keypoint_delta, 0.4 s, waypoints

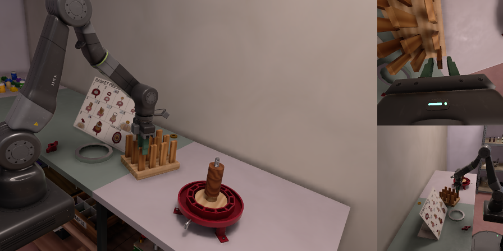R -128 517 973, 0 100 0, 53 0 -85, 34. Base. Camera 643, 4 38 93, 99 -11 0

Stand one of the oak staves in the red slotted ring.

R499507501519499471484499528 B500500500
